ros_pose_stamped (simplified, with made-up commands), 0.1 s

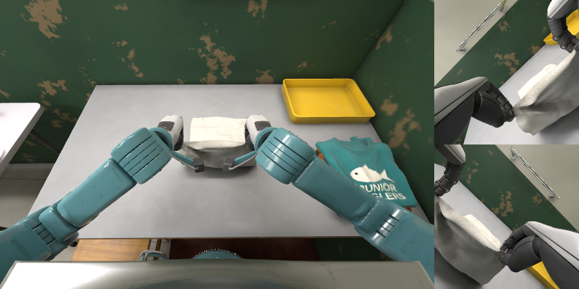R 425 -90 165, 20 0 -98, 98 0 20, 0, tips 16 44 122, 21 57 124, 5 57 124. L 425 102 163, 20 0 -98, -98 0 -20, 0, tips 15 -42 123, 17 -56 125, 5 -54 124. Base. Head 0 56. Camera 131 0 593, 56 0 -83, 0 -100 0
right_pose: {position: {x: 0.4248, y: -0.0902, z: 0.1647}, orientation: {x: 0.703, y: 0.704, z: 0.069, w: 0.071}}
right_gripper: {position: 0.0000}
right_thumb: {thumb_x: 0.0163, thumb_y: 0.0435, thumb_z: 0.1216}
right_index: {index_x: 0.0214, index_y: 0.0575, index_z: 0.1242}
right_middle: {middle_x: 0.0046, middle_y: 0.0573, middle_z: 0.1240}
left_pose: {position: {x: 0.4245, y: 0.1023, z: 0.1635}, orientation: {x: -0.704, y: 0.703, z: -0.070, w: 0.069}}
left_gripper: {position: 0.0000}
left_thumb: {thumb_x: 0.0146, thumb_y: -0.0422, thumb_z: 0.1225}
left_index: {index_x: 0.0169, index_y: -0.0563, index_z: 0.1248}
left_middle: {middle_x: 0.0045, middle_y: -0.0542, middle_z: 0.1238}
base: {forward: 0.0000, left: 0.0000, turn_left: 0.000}
head: {pan: 0.000, tilt: 0.980}

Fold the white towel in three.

right_pose: {position: {x: 0.4094, y: -0.0912, z: 0.1484}, orientation: {x: 0.705, y: 0.705, z: 0.055, w: 0.057}}
right_thumb: {thumb_x: 0.0182, thumb_y: 0.0614, thumb_z: 0.1134}
right_index: {index_x: 0.0198, index_y: 0.0435, index_z: 0.1187}
right_middle: {middle_x: 0.0047, middle_y: 0.0514, middle_z: 0.1211}
left_pose: {position: {x: 0.4093, y: 0.1022, z: 0.1476}, orientation: {x: -0.705, y: 0.705, z: -0.056, w: 0.055}}
left_thumb: {thumb_x: 0.0185, thumb_y: -0.0628, thumb_z: 0.1132}
left_index: {index_x: 0.0195, index_y: -0.0384, index_z: 0.1170}
left_middle: {middle_x: 0.0047, middle_y: -0.0492, middle_z: 0.1214}
base: {forward: 0.0001, left: 0.0000, turn_left: 0.000}
head: {pan: 0.001, tilt: 0.978}
